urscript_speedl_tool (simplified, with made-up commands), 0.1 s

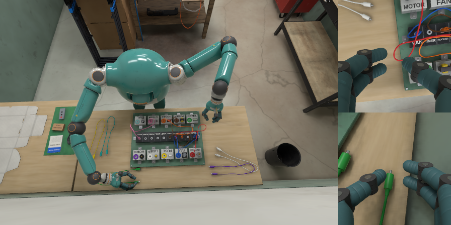R -226 1082 -19, 81 59 -8, 23 -44 -87, 21, tips 0 -20 146, 12 19 147, -12 18 147. L 239 888 320, 0 94 -33, -99 5 14, 20, tips 0 19 146, 12 -18 147, -12 -18 147. Base. Camera 1951, -1 93 38, 100 1 0

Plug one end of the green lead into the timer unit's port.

right: speedl(in_tool([-0.077, -0.025, 0.035, 0.21, 0.15, -0.08]), a=5)
right: rq_move(212)
right: set_thumb([0.000, 0.000, 0.000])
right: set_index([0.000, 0.000, 0.000])
right: set_middle([0.000, 0.000, 0.000])
left: speedl(in_tool([0.000, 0.000, 0.000, 0.00, 0.00, 0.00]), a=5)
left: rq_move(215)
left: set_thumb([0.000, 0.000, 0.000])
left: set_index([0.000, 0.000, 0.000])
left: set_middle([0.000, 0.000, 0.000])
set_base([0.000, 0.000, 0.00])
